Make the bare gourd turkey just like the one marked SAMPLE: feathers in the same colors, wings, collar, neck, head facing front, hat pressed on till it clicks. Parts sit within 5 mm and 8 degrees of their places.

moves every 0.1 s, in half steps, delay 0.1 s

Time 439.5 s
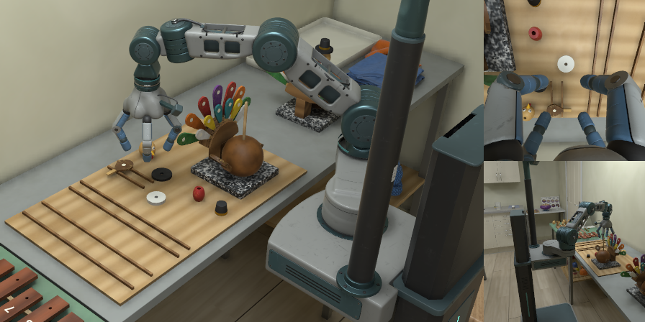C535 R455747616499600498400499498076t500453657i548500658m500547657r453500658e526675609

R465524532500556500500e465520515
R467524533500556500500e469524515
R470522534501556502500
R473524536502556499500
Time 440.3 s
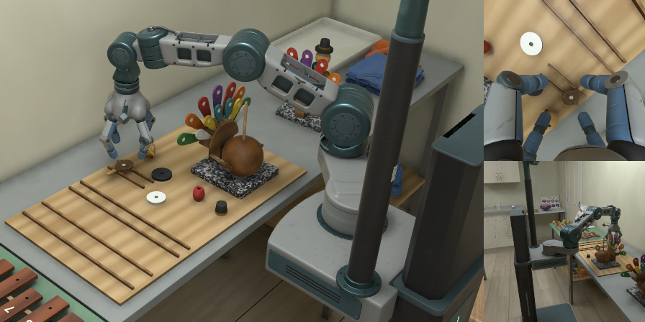C535 R442757631500600499432500573076t500453657i548500658m500547657r453500658e512683616

R487518535500556500500e480520516
R488518532500556500500e486520514
R491518529503556501500e490520508
R493518522503552501500e491514505
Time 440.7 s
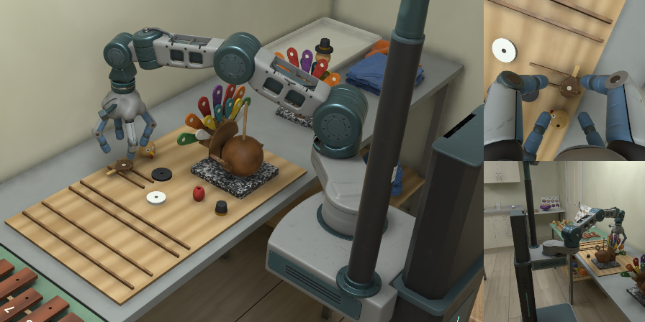C535 R439761638500600499468501595076t500453657i548500658m500547657r453500658e508688619

R498526511500536500500
R498528505500518500500
R499520503500506500500
hold
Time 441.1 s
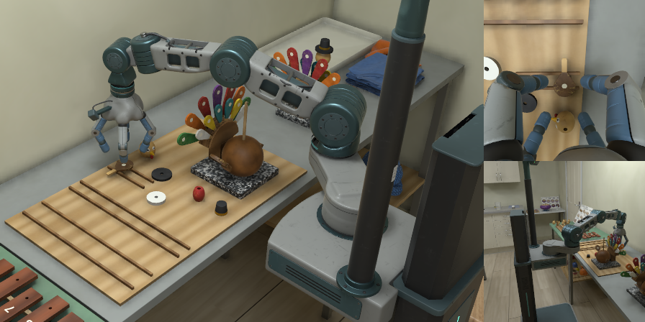C535 R439766640500600500490500600076t500453657i548500658m500547657r453500658e507690620

hold
hold
R501506497t500505500i495500500m500495500r505500500
R501514497
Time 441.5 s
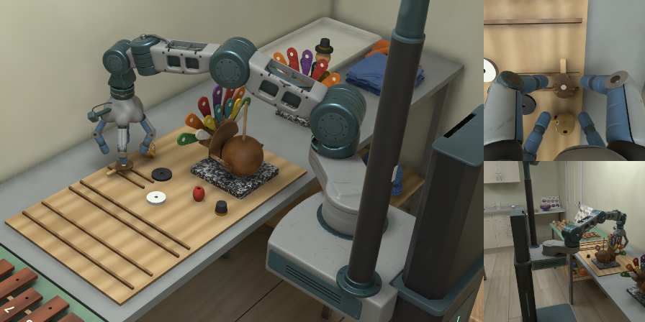C535 R438767641500600500491500600076t500453657i548500658m500547657r453500658e507690620

R502518499t500505500i495500500m500495500r505500500
R500518500t500505500i495500500m500495500r505500500
R500516500t500505500i495500500m500495500r505500500
R500514500500498500500t500505500i495500500m500495500r505500500
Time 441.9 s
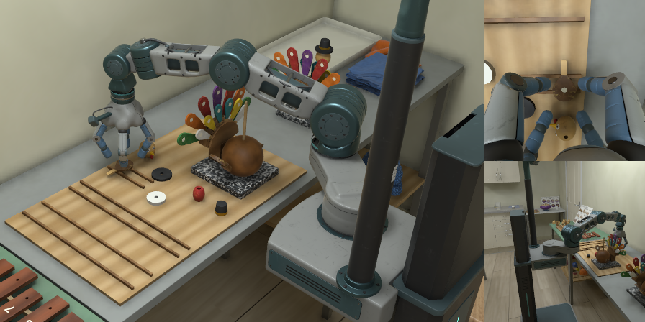C535 R439770640500600500490500600063t500459657i541500657m500541657r459500658e507692620

R500512500t500505500i495500500m500495500r505500500
R500512500t500505500i495500500m500495500r505500500
R500512500t500505500i495500500m500495500r505500500
R500510500t500505500i495500500m500495500r505500500
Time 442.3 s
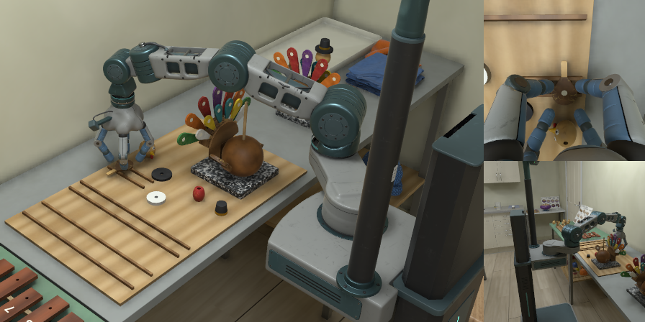C535 R439773640500600500490500599051t500466657i536500657m500535657r465500658e506693620

R500508500t500505500i495500500m500495500r505500500
R502508499t500505500i495500500m500495500r505500500
R502506499t500505500i495500500m500495500r505500500
R500504500t500505500i495500500m500495500r505500500
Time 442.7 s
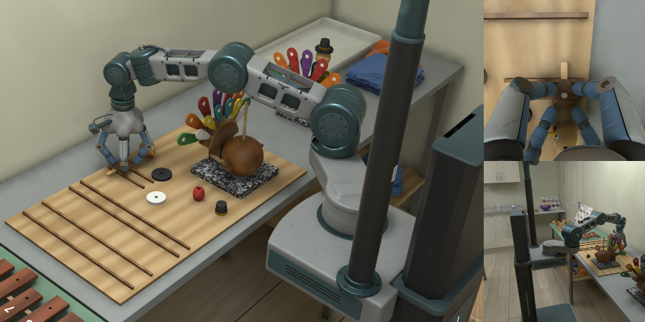C535 R439775640500600500489500599039t500472657i530500657m500530657r471500658e506693620

Rt500505500i495500500m500495500r505500500
Rt500505500i495500500m500495500r505500500
Rt500505500i495500500m500495500r505500500
Rt500505500i495500500m500495500r505500500
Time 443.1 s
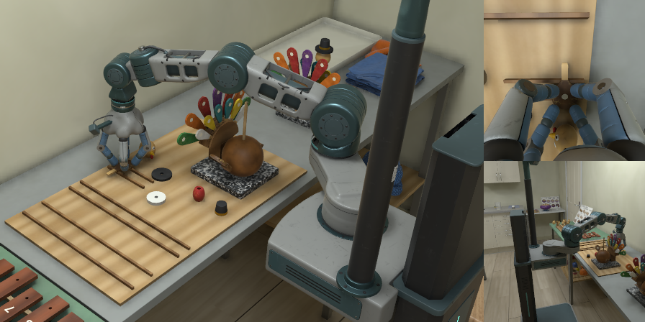C535 R439775640500600500489500599030t500476658i526500658m500525657r475500658e506693620

Rt500500499i499500500m500495500r505500500
Rt500500499m500500499r505500500
Rt500507497i492500497m500493497r507500497
Rt500511496i485500493m500486493r513500493
Rt500515494i479500490m500480491r519500490
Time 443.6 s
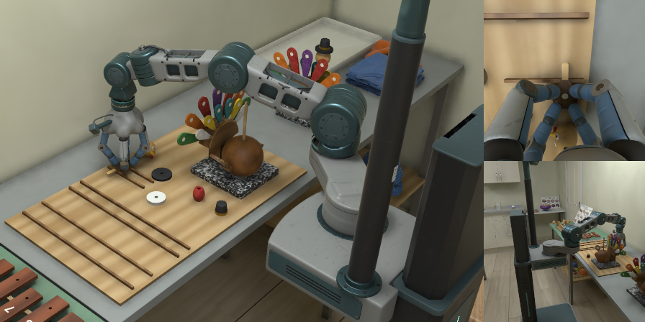C535 R439775640500600500489500599027t500477658i525500658m500523658r479500658e506693620

Rr519500490
Rm500480490
R500490500
R500466500
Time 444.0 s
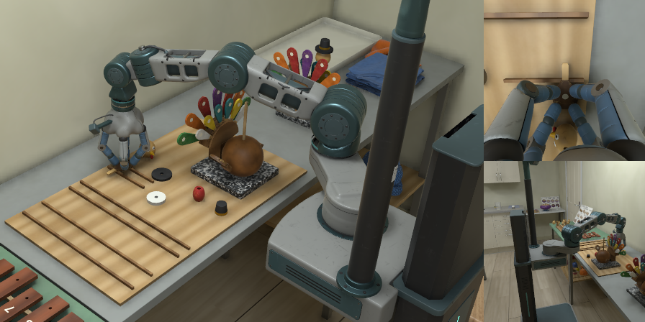C535 R439775640500600500490500599027t500478658i525500658m500523658r479500658e506693620

R495442485
R483430459e496476478
R469438433
R458460415
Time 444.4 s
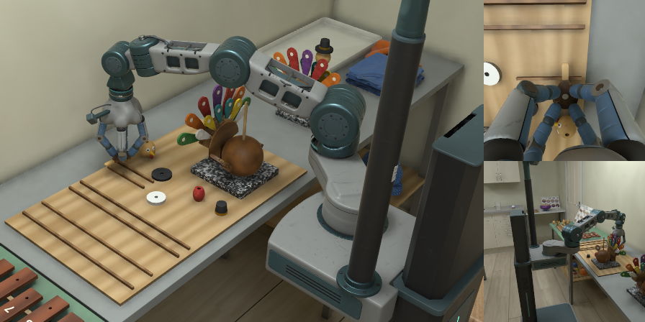C535 R436763635499600500490500599027t500478658i525500658m500523658r479500658e505688616

R454480404
R453492400
R453496400e462512448
R454500402
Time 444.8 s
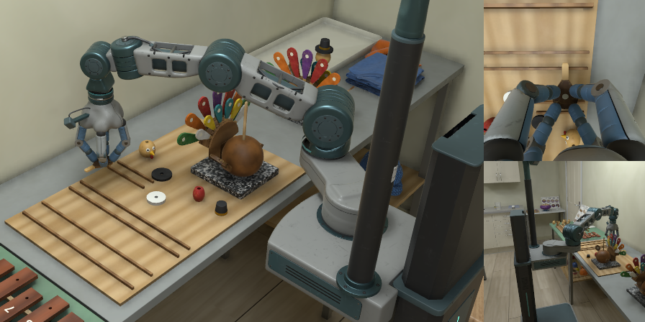C535 R427759614500600500489500599027t500478658i525500658m500523658r479500658e497688605

R455506401
R455514401
R459532411
R466558429e465540457
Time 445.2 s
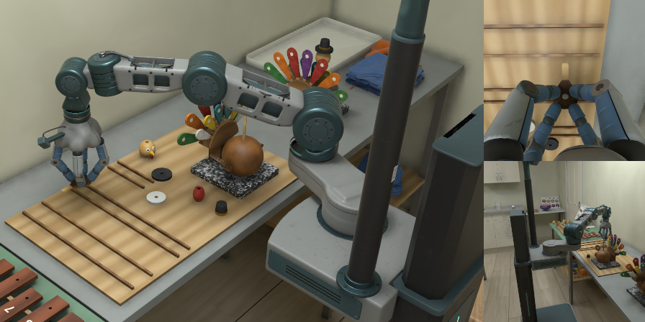C535 R417761593500600500490500599027t500478658i525500658m500523658r479500658e488691593

R479570454501502502500e479542471
R491562480e489532487
R499540496e497522499
Re501508502
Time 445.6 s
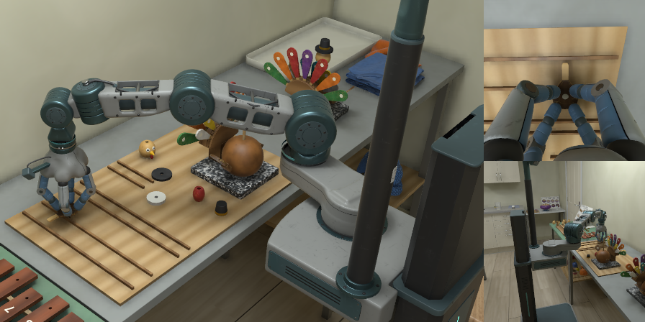C535 R414774585500600500491500600027t500478658i525500658m500523658r479500658e485698589

R500504500
hold
hold
Rt500510495i483500492m500484492r514500492
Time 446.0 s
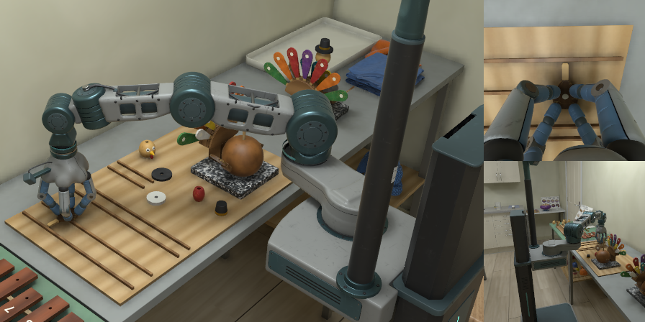C535 R414775585499600500490500600027t500478658i525500658m500523658r479500658e485698589

R500500500t500493499i502500498m500503498r495500498
R500494500t500474500i523500500m500524500r473500500
R500484500t500468501i531500500m500532500r466500501
R501470502496500501500t500473500i529500500r469500500
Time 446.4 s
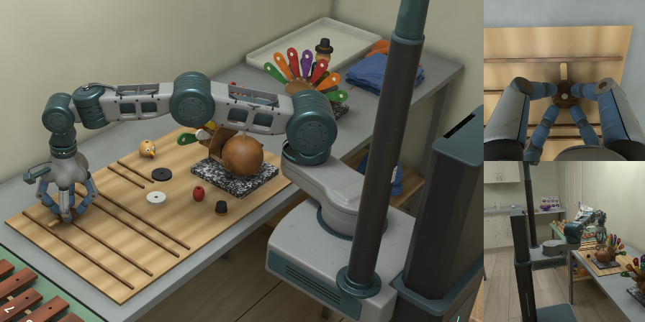C535 R414773585499600500490500600063t500457658i540500658m500539658r461500658e485698589

R501462502490500508500t500487499i516500499r484500499
R499460504479500518500i506500499
R499462503467498527500t500499500r498500500
R501468502460498530500
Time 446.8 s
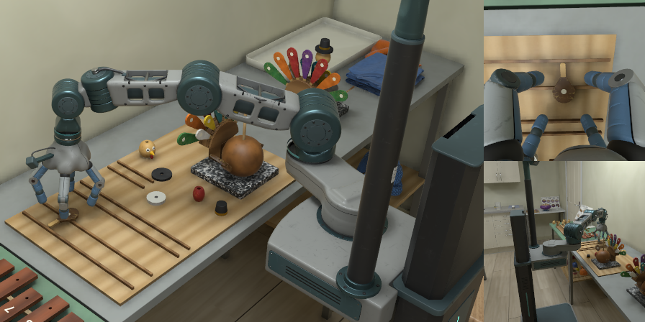C535 R413766585488598487489511599092t500444657i556500657m500555658r445500657e492692598

R502474499456498531500
R501482497457498533500e547500566
R500488500457498533500e542514561
R500500500457498533500e538528557
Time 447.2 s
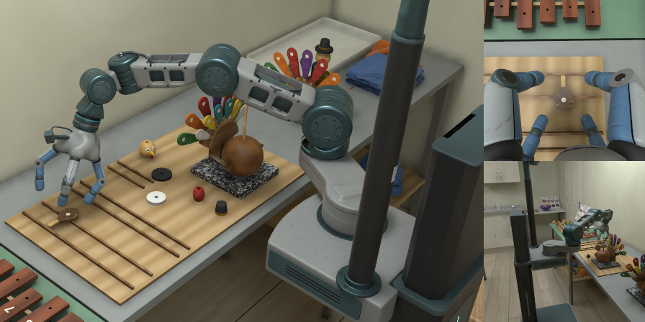C535 R412761584467585460483536591092t500444658i556500657m500555658r444500657e501690611

R500512500460498531500
R502524499472500523500
R502532499483500512500
R499524498
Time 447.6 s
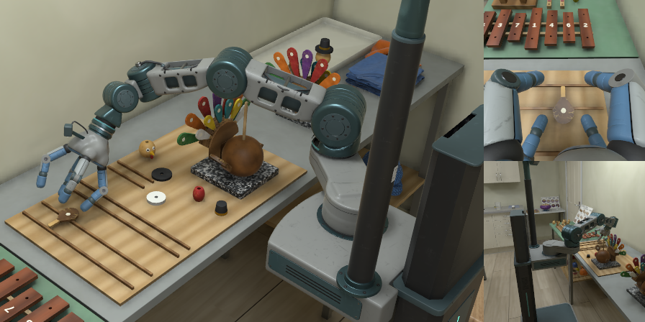C535 R412764584455570445476550583092t500444658i556500657m500555658r444500657e505695617

hold
hold
hold
hold
R502516499498498501500t500505500i495500500m500495500r505500500
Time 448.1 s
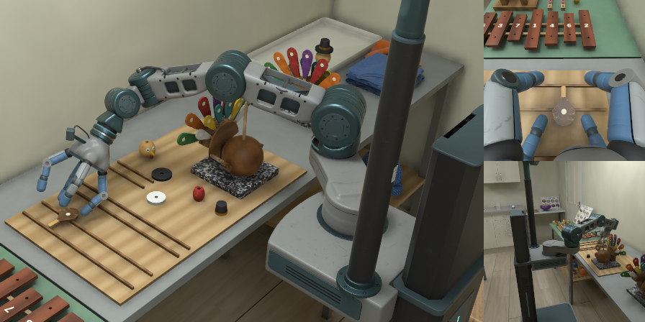C535 R412766584454568443475551582092t500444658i556500657m500555658r444500657e505698618

R502532499498496501500
R500534500t500505500i495500500m500495500r505500500
R499524498t500505500i495500500m500495500r505500500
Rt500505500i495500500m500495500r505500500
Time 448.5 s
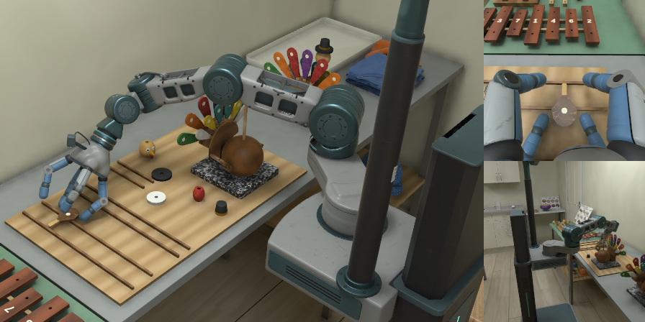C535 R412771583455568442473552581084t500449658i552500657m500551658r448500657e503701619

R502506499499500498500t500505500i495500500m500495500r505500500
Rt500505500i495500500m500495500r505500500
Rt500505500i495500500m500495500r505500500
Rt500505500i495500500m500495500r505500500
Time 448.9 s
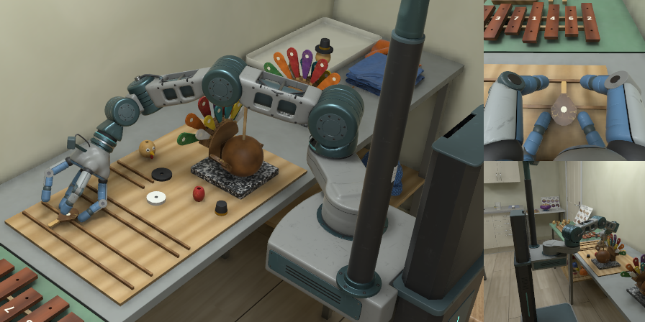C535 R412772584456568442473552581071t500455658i546500657m500545658r454500657e503702619

R499500498t500505500i495500500m500495500r505500500
Rt500505500i495500500m500495500r505500500
Rt500505500i495500500m500500499r499500500
Rt500505500i495500500m500501500r499500500
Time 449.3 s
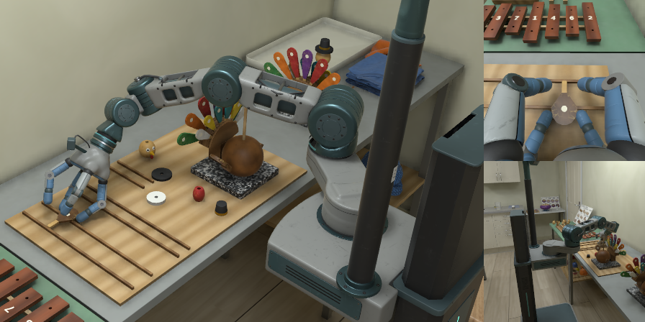C535 R412772583456568441473552581061t500462658i540500657m500541658r458500658e503702619

Rt500505500i495500500
Rt500505500i495500500
Rt500505500i495500500
Rt500505500i495500500m500499500
